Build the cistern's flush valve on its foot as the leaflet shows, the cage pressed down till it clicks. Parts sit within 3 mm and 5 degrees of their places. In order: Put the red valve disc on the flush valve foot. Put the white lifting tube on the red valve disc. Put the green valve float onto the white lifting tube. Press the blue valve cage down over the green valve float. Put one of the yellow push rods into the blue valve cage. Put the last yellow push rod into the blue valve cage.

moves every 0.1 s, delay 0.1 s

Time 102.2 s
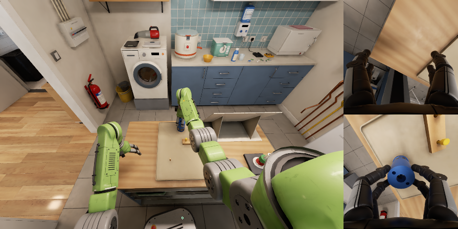C547 R517678394500600500468500405044t518471647i518531647m482532647r482470647e531614318 L434670323500600500584500555126t518574647i518426647m482426647r482574647e445623247

Rt500535483i500452474m500450473r500547475
Rt500534484i500453476m500452475r500546476
hold
hold
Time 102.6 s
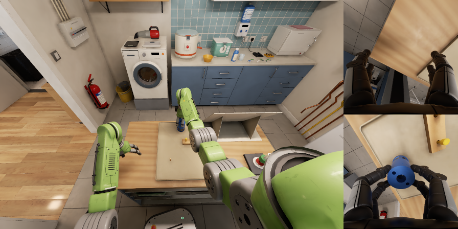C547 R517678394500600500468500405039t519473646i518528645m482529646r482473645e531614318 L434670323500600500584500555126t518574647i518426647m482426647r482574647e445623247

R500488499
R500475498
R501460498
R504454493
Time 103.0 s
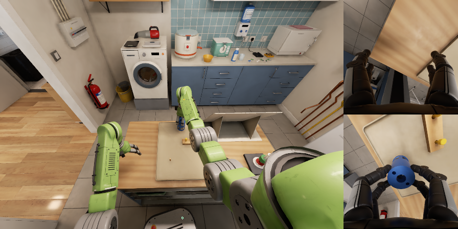C547 R517673394500600500468500405039t519473646i518528645m482529646r482473645e531613318 L434670322500600500584500555126t518574647i518426647m482426647r482574647e445623247

R513457482500502500500
R522469468499503500500
R530484458499504500500
R533495454499505500500
